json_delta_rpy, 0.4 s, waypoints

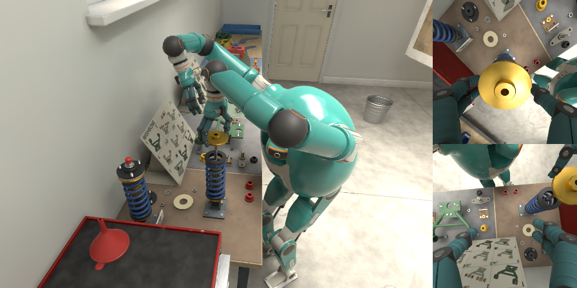R 383 -196 409, -30 22 -93, 58 81 0, 94, tips 0 -56 145, 12 55 147, -12 55 146. L 400 -14 370, 0 1 -100, -97 -26 0, 81, tips 0 50 145, 12 -48 147, -12 -48 147. Base. Camera 741 686 895, -36 -73 -58, -90 44 0

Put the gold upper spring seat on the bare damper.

{"right": {"position": {"x": 0.2, "y": -0.6, "z": -0.6}, "grip": 0.75, "thumb": {"thumb_x": 0.0, "thumb_y": -0.1, "thumb_z": 0.0}, "index": {"index_x": 0.0, "index_y": 0.3, "index_z": 0.0}, "middle": {"middle_x": 0.0, "middle_y": 0.5, "middle_z": 0.7}}, "left": {"position": {"x": 0.2, "y": -0.2, "z": -36.1}, "grip": 0.53, "thumb": {"thumb_x": 0.0, "thumb_y": -35.3, "thumb_z": -6.3}, "index": {"index_x": 0.0, "index_y": 28.0, "index_z": -3.9}, "middle": {"middle_x": 0.0, "middle_y": 28.9, "middle_z": -3.9}}, "base": {"forward": -0.1, "left": 0.0, "turn_left": 0.0}}
